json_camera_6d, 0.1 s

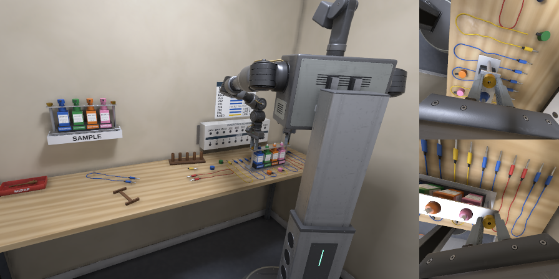R 550 20 1608, -5 94 33, 59 -24 77, 25. L 287 52 1472, -5 94 33, -48 -31 82, 27. Base. Camera 1477, 5 -94 -33
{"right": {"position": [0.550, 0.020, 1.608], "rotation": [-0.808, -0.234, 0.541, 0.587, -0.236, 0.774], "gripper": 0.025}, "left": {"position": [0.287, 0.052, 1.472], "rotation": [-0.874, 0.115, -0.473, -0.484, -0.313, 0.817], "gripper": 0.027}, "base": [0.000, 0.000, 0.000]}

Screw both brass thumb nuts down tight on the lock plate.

{"right": {"position": [0.550, 0.020, 1.607], "rotation": [-0.374, -0.323, 0.869, 0.926, -0.076, 0.370], "gripper": 0.000}, "left": {"position": [0.286, 0.052, 1.473], "rotation": [-0.997, -0.068, 0.033, 0.053, -0.326, 0.944], "gripper": 0.000}, "base": [0.000, 0.000, 0.000]}
